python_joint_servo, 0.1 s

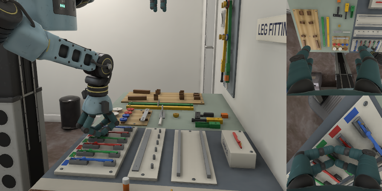R joints 30 61 -78 122 48 -70 19, 274 -202 10, -7 5 -100, 70 72 -1, 0, tips 19 -7 108, 19 7 108, -19 8 109, -19 -8 109. L joints 114 39 -92 102 -69 99 -25, 434 126 409, 0 0 -100, 0 -100 0, 112, tips 19 66 131, 19 -66 131, -19 -66 131, -19 66 131. Torso joints 801. Base. Camera 515 -957 316, -13 97 -23, 99 13 -1
right.servo_j([0.527, 1.069, -1.365, 2.131, 0.839, -1.223, 0.323])
right.gripper.move(0.000)
right.move_thumb(0.019, -0.007, 0.108)
right.move_index(0.019, 0.007, 0.108)
right.move_middle(-0.019, 0.008, 0.109)
right.move_ring(-0.019, -0.008, 0.109)
left.servo_j([1.992, 0.676, -1.601, 1.787, -1.198, 1.726, -0.435])
left.gripper.move(0.112)
left.move_thumb(0.019, 0.066, 0.131)
left.move_index(0.019, -0.066, 0.131)
left.move_middle(-0.019, -0.066, 0.131)
left.move_ring(-0.019, 0.066, 0.131)
torso.move(0.801)
base.move(0.000, 0.000, 0.000)

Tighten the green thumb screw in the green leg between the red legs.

right.servo_j([0.471, 1.065, -1.307, 2.134, 0.807, -1.209, 0.649])
right.move_thumb(0.019, -0.009, 0.109)
right.move_index(0.019, 0.009, 0.109)
right.move_middle(-0.019, 0.008, 0.108)
right.move_ring(-0.019, -0.008, 0.108)
